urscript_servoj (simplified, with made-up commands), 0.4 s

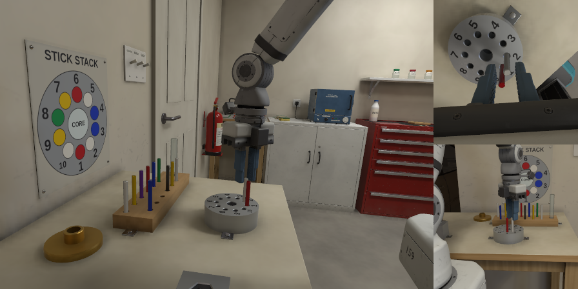R joints 16 21 122 0 38 24, 476 -120 100, 0 0 -100, -65 -76 0, 24. Torso joints 502. Camera 398 442 283, 25 -95 -20, -96 -26 5
servoj([0.2808, 0.3586, 2.1237, -0.0024, 0.6586, 0.4244])
rq_move(200)
set_torso([0.502])

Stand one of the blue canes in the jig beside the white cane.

servoj([0.2086, 0.3701, 1.9851, 0.0022, 0.7818, 0.4150])
